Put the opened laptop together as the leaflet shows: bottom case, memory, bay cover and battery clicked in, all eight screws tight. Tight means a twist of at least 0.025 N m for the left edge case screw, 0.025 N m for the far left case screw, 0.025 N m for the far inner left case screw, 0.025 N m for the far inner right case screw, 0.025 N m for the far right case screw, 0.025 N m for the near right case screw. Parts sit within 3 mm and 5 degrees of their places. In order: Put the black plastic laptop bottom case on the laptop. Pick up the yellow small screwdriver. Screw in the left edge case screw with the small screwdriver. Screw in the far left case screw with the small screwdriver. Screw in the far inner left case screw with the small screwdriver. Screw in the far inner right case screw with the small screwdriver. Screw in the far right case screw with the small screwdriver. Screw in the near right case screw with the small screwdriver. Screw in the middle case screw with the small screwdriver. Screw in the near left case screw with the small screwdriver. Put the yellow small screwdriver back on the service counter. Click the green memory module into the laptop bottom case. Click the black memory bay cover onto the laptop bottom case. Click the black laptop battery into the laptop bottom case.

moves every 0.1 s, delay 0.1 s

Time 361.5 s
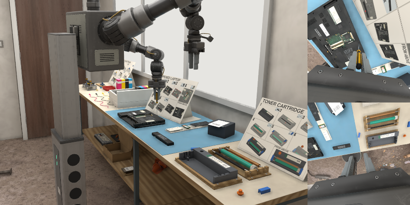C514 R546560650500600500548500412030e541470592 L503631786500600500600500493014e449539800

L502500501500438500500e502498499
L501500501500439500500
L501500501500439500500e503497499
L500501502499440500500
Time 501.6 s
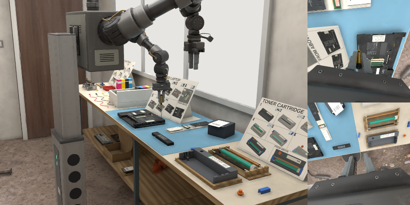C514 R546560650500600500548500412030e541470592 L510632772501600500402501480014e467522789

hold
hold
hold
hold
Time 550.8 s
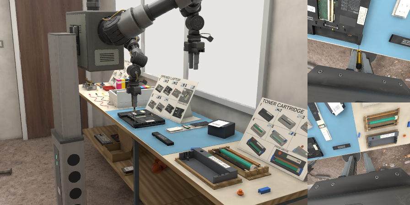C514 R546560650500600500548500412030e541470592 L468632740501600500535500406014e459534794

L499502502500562500500
L500502502500562500500
L501502502500562501500
L502502502500562501500e504494498
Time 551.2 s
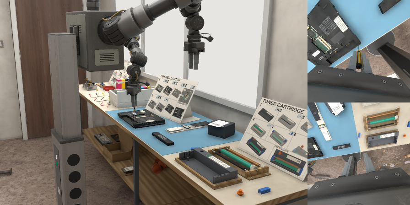C514 R546560650500600500548500412030e541470592 L468632741500600500452500412014e460532794

L501502502500563500500
L500502501500562499500
L500502501500561499500
L501502501500561500500e505494496
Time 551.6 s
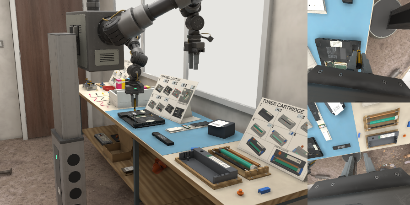C514 R546560650500600500548500412030e541470592 L468632742501600500402500479014e461530794

L502502499501559501500
L501502499501539500500
hold
hold
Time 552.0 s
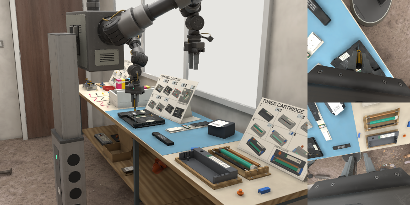C514 R546560650500600500548500412030e541470592 L468632741500600500409500542014e463528792

hold
L500500501
L500498500500497500500
L500497500500477501500
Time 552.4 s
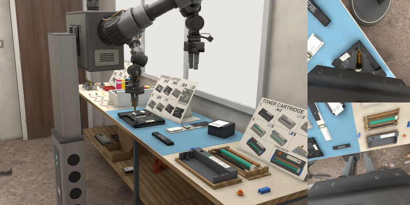C514 R546560650500600500548500412030e541470592 L468632742501600500410501543014e462527792

L500498500500455501500
L498500500500443500500e497504502
L498500500500439500500
L498500500500439500500
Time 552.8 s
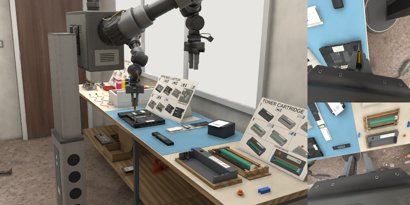C514 R546560650500600500548500412030e541470592 L468631742500600500401500483014e462528793

L498500499500438500500
L499500499500439500500e498504501
L499500498500439500500
L499500498500439500500
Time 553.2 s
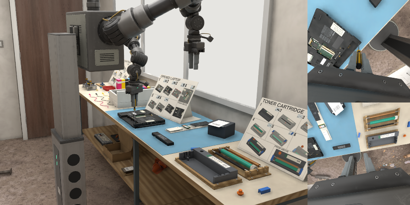C514 R546560650500600500548500412030e541470592 L468631741500600500449500414014e460531794

L499500498500439500500
L500500499500439500500e499504499
L500500499500439500500
L500500498500439500500
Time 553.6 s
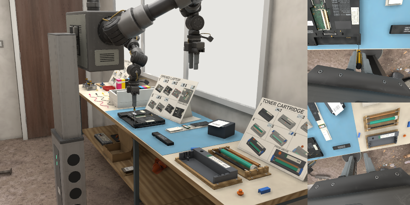C514 R546560650500600500548500412030e541470592 L468631741500600500532500405014e459533794

L500500498500439500500
L501500499500438500500e500503499
L502500500500439500500
L502499500500439500500
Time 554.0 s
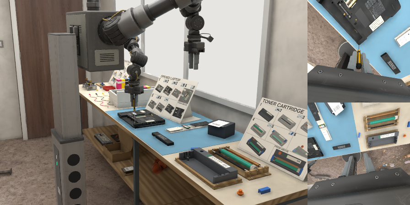C514 R546560650500600500548500412030e541470592 L468631740500600500592500462014e458535794

L502500500500439501500
L502501500500440501500
L502501500500440500500e499503500
L501500501500439500500
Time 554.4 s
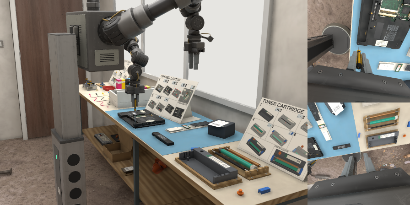C514 R546560650500600500548500412030e541470592 L469631740500600500589500545014e458537794

L501500501500443500500
L500502501500463500500
L500504500500488500500
L499503500500521500500
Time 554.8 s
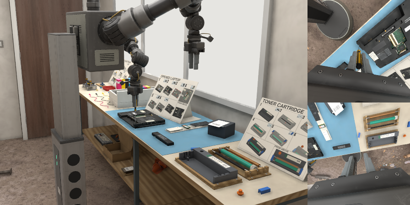C514 R546560650500600500548500412030e541470592 L469632741500600500545500589014e457538795

L499503499500546500500e503496500
L499503499500559500500
L498503499500562500500
L498503499500562500500
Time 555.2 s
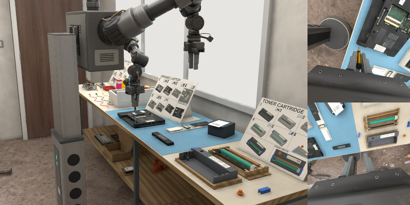C514 R546560650500600500548500412030e541470592 L469632740500600500588500548014e458537794

L498503500500563500500e503496499
L498503500500563500500
L498503500500561500500
L498503501500562500500
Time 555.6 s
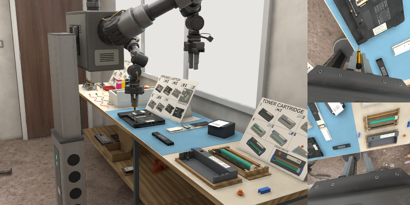C514 R546560650500600500548500412030e541470592 L468632740500600500594500465014e459535794

L498503501500563500500e502495500
L498503503499563500500
L498503502500563500500
L499503502500563500500
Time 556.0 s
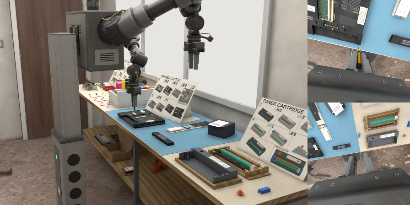C514 R546560650500600500548500412030e541470593 L468632741500600500535500406014e460533794

L500503502500563500500e503495498
L501503502500562501500
L500503502500562500500
L501503502500562500500
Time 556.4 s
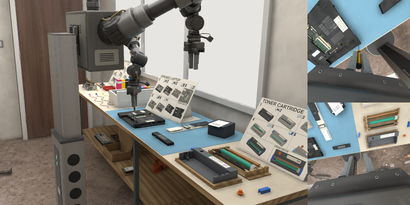C514 R546560650500600500548500412030e541470592 L468632741500600500452500412014e460531794

L501503501500562500500
L501503501500562500500e506493496
L501503501500563500500e501500499
L501503501500562500500e497506501
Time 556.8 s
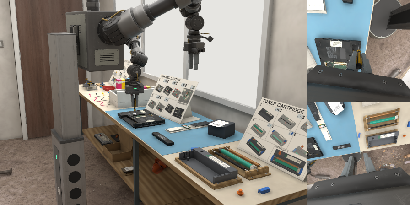C514 R546560650500600500548500412030e541470592 L468632742500600500402500479014e462529793

L501503500500558500500
L501503500500538500500
hold
L500503500500504500500
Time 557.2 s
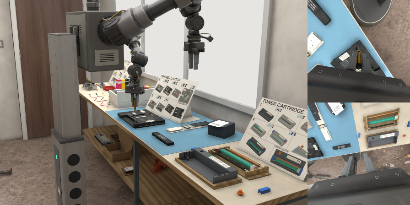C514 R546560650500600500548500412030e541470592 L469632742500600500409500542014e461529793

hold
hold
L500500500
L500498500500497500500
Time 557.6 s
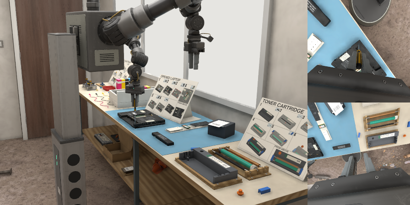C514 R546560650500600500548500412030e541470592 L469632742500600500410500543014e462529793

L499497500500477500500
L498498500500455500500
L498499500500442500500
L498500500500440500500
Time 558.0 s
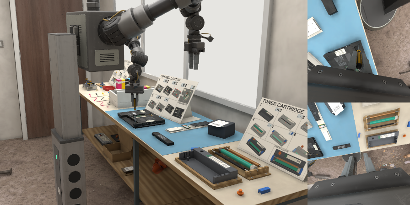C514 R546560650500600500548500412030e541470592 L468631742500600500400500503014e461530793

L499500500500439500500e497504502
L498500499500440500500
L499500498500439500500
L499500498500439500500
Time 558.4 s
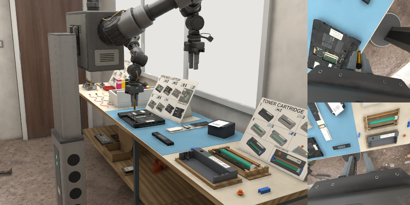C514 R546560650500600500548500412030e541470592 L468631741500600500432500427014e459532794

L499500499500439500500e499503499
L499500499500439500500
L500500498500439500500
L500500498500439500500
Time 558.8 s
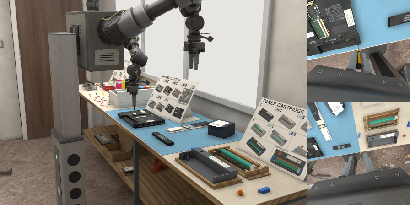C514 R546560650500600500548500412030e541470592 L467631741500600500510500401014e458534795

L501500499500438500500
L501500499500438500500e500503499
L501500499500439500500
L501500499500439500500
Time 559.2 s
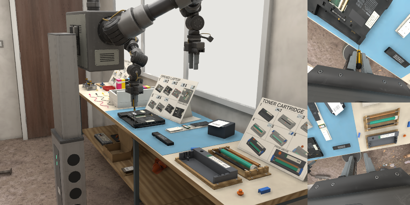C514 R546560650500600500548500412030e541470592 L468631740500600500582500443014e457536795

L501500499500438500500
L501500500500439500500e499503499
L502500500500440500500
L502501500500439500500
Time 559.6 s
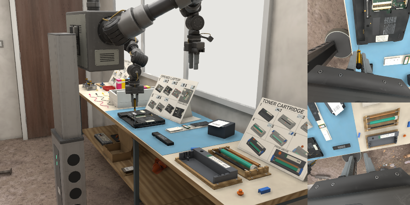C514 R546560650500600500548500412030e541470592 L468631740501600500597499524014e457538795

L501501501499438500500e501497500
L500501502499442500500e503492500
L500501501500463500500
L501503500500488501500
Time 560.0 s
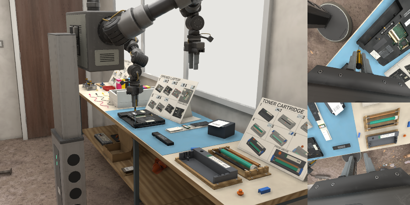C514 R546560650500600500548500412030e541470592 L469631741500600500550500587014e457537795

L500503500500520500500
L499502499500546500500
L499502499500559500500e503497498
L499502499500561500500
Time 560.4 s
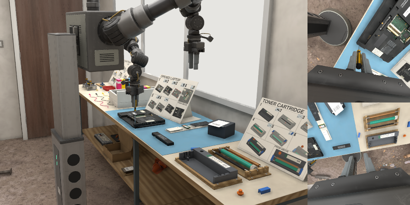C514 R546560650500600500548500412030e541470592 L469632740500600500576500565014e458537794

L498502499500563500500
L498502499500563500500
L498502500500563500500
L498502501499562500500
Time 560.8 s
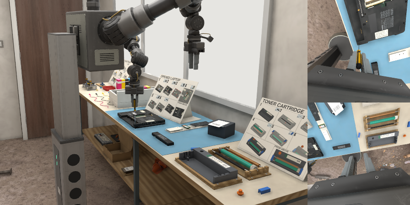C514 R546560650500600500548500412030e541470593 L468632740500600501599500485014e459535793

L498502501499561500500
L498502501500562500500
L498502501500563500500e503495499
L500502501500563501500
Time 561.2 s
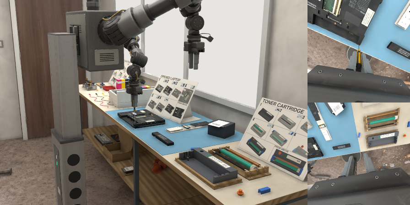C514 R546560650500600500548500412030e541470593 L468632740501600500554500416014e459534794

L500502501500562501500
L499502502500562500500
L499502501500563500500
L500502502500562500500e502495500
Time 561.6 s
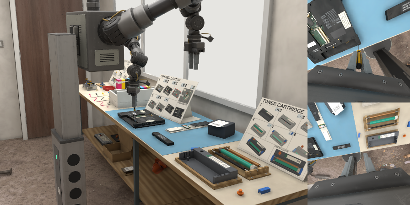C514 R546560650500600500548500412030e541470592 L468632741500600500471500404014e460532793

L500502502500562500500
L500502502500561500500
L501502502500561500500e504494496
L502502501500562501500
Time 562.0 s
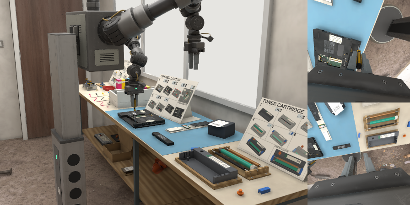C514 R546560650500600500548500412030e541470592 L468632742501600500409501459014e461530793

L502502501500562501500e502499498
L501502500500558500500
L501502500500538500500
hold
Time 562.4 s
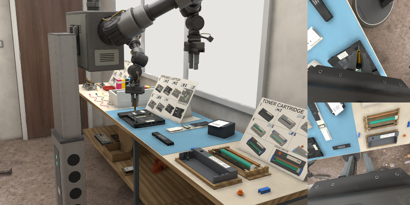C514 R546560650500600500548500412030e541470592 L469632742500600500407500538014e462528793

hold
hold
L500500501
L498498501500497499500
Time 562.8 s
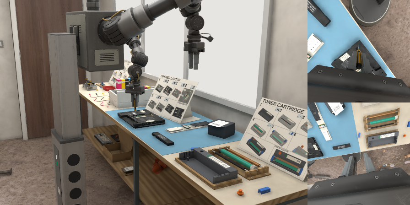C514 R546560650500600500548500412030e541470592 L469632742500600500410500543014e462528792

L498497500500477499500
L499498500500455500500
L499499500500442501500
L498500499500440500500e498504501
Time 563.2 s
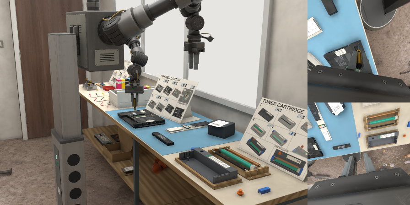C514 R546560650500600500548500412030e541470592 L468631742500600500400500503014e461528793

L498500499500439500500
L498500499500438500500
L499500499500439500500
L499500499500440500500e499504500
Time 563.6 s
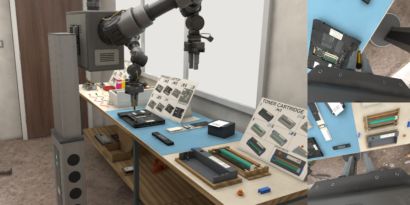C514 R546560650500600500548500412030e541470592 L468631741500600500432500427014e460531794

L499500498500438500500
L500500498500438500500
L500500498500439500500
L500500498500440500500e499505499
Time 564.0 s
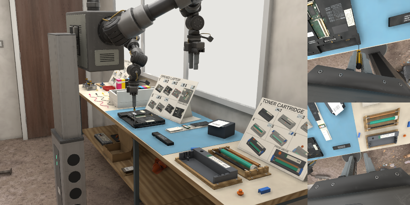C514 R546560650500600500548500412030e541470592 L468631741500600500511500401014e459533794

L500500498500439500500
L501500499500440500500
L501500499500440500500e499504500
L502500499500439500500
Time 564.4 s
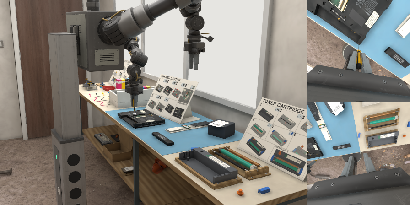C514 R546560650500600500548500412030e541470592 L468631740500600500582500442014e458535794

L501500499500438500500
L501500500500439500500e498504501
L502500501500439500500
L502501501500439500500e499502501
